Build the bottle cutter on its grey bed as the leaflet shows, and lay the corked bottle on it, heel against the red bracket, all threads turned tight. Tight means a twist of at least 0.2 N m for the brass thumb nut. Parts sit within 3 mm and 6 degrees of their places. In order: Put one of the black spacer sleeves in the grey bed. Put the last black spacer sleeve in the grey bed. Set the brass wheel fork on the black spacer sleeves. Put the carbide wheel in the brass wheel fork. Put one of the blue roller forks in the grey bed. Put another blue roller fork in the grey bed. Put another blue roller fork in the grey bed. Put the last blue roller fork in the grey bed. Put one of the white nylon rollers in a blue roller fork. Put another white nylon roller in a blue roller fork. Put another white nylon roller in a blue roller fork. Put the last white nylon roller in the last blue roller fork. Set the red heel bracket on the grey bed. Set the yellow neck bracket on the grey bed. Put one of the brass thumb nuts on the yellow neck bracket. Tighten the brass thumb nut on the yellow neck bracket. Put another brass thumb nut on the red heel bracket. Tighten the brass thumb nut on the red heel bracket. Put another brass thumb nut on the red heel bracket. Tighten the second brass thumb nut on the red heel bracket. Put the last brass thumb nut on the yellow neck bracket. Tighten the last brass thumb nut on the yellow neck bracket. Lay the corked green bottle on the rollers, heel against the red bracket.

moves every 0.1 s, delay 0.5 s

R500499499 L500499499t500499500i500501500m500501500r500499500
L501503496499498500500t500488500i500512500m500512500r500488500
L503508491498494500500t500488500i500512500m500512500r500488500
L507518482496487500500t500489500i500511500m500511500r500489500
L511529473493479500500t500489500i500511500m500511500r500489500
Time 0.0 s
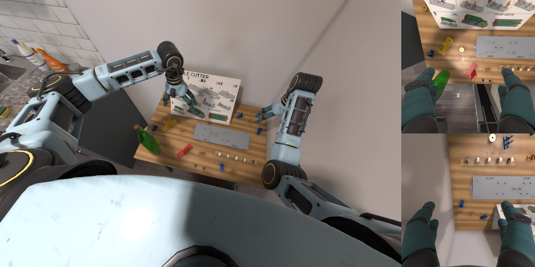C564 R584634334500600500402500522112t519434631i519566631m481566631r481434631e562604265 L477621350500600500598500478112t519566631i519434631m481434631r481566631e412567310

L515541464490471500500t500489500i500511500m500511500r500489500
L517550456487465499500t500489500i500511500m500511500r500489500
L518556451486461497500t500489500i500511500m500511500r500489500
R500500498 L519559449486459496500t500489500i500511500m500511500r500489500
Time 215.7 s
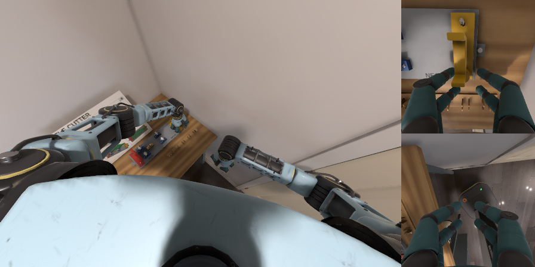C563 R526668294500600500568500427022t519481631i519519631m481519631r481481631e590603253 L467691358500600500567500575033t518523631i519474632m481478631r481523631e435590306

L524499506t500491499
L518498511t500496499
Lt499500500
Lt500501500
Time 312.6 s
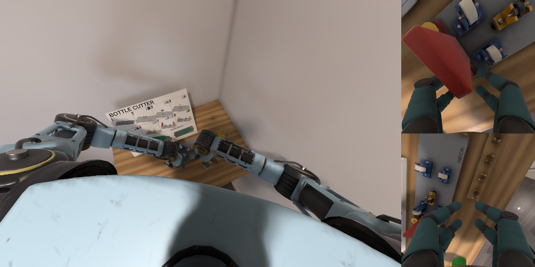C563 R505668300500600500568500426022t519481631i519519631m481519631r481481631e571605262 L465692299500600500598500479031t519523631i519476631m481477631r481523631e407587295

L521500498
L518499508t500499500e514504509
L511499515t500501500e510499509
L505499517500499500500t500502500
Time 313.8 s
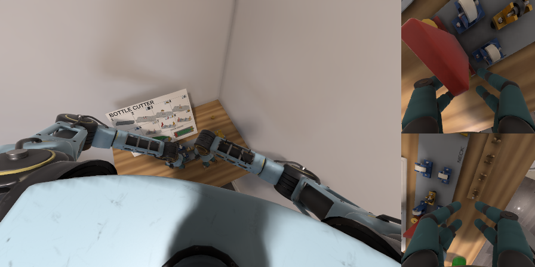C563 R505668300500600500568500426022t519481631i519519631m481519631r481481631e571605262 L466692298500600500599500484032t518523631i519475631m481477631r481523631e408587295

hold
hold
hold
hold
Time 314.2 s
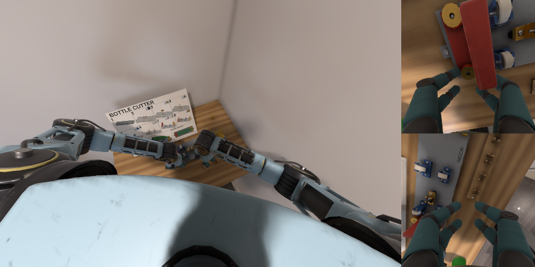C563 R505668300500600500568500427022t519481631i519519631m481519631r481481631e571605262 L466692297500600500598500519028t518523631i519479631m481477631r481523631e407589292

Lt500496500i500504500m500504500r500496500
hold
Lt500496500m500504500r500496500
Lt500496500i500504500m500504500r500496500
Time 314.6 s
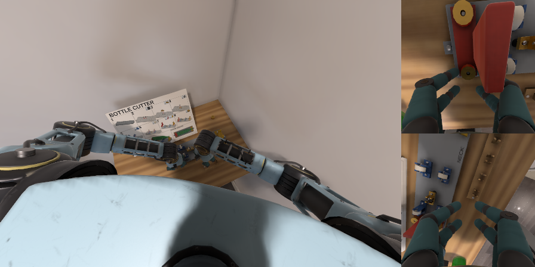C563 R505668300500600500568500427022t519481631i519519631m481519631r481481631e571605262 L467692297500600500595500531030t518523631i519477631m481477631r481523631e407590291

Lt500501500i500501500m500504500r500496500
Lt500501500i500499500m500504500r500496500
Lm500504500r500496500
Lm500504500r500496500
Lm500504500r500496500
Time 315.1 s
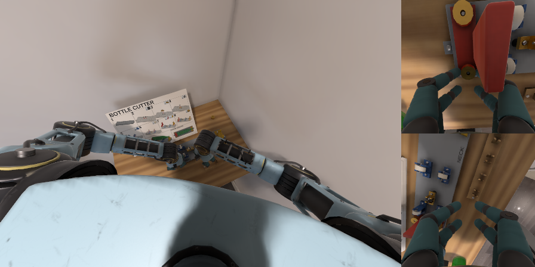C563 R505668300500600500568500426022t519481631i519519631m481519631r481481631e571605262 L467692297500600500595500531024t518520631i519480631m481481631r481519631e407590291

Lm500504500r500496500
Lm500504500r500496500
Lm500504500r500496500
Lm500504500r500496500
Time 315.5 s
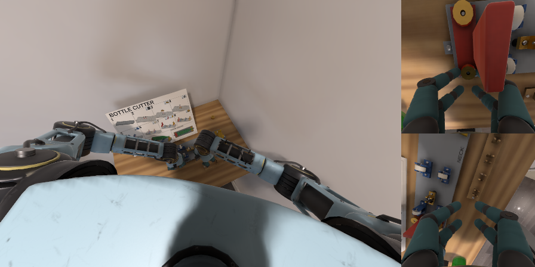C563 R505668300500600500568500426022t519481631i519519631m481519631r481481631e571605262 L467692297500600500595500531025t518521631i519480631m481485631r481514631e407590291

Lm500504500r500496500
Lm500502500r500498500
Lt500490497i500514496m500512494r500488494
Lt500481492i500527488m500524485r500476485
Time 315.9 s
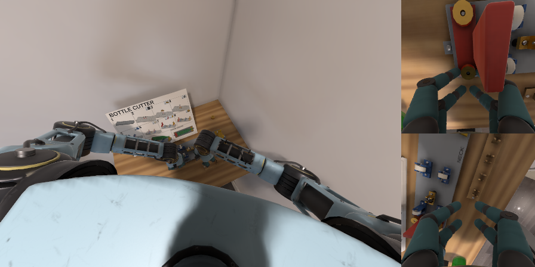C563 R505668300500600500568500426022t519481631i519519631m481519631r481481631e571605262 L467692297500600500595500531025t518521631i519479631m481490631r481510631e407590291

Lt500476489i500535481m500532477r500468477
L499499499500508500500i500533481
L497499498501522500500r500470478
L494499498501535500500
L493499499500543500500e500489512
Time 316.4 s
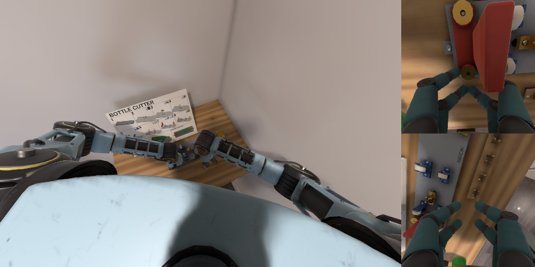C563 R505668300500600500568500426022t519481631i519519631m481519631r481481631e571605262 L467692297500600500595500531022t518519631i519481631m481493631r481506631e407590291

L493499500500546501500
L493499501500547501500
L494499501500540500500
L496499500500526500500
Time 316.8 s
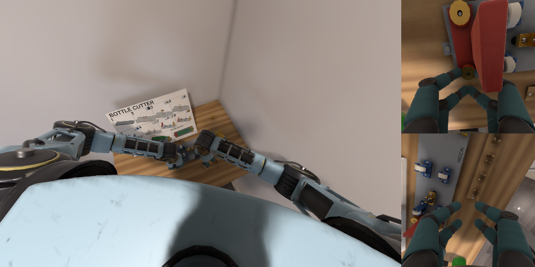C563 R505668300500600500568500427022t519481631i519519631m481519631r481481631e571605262 L466692297500600500597500523019t519517630i519483630m481495630r481505630e406590292

hold
hold
hold
hold
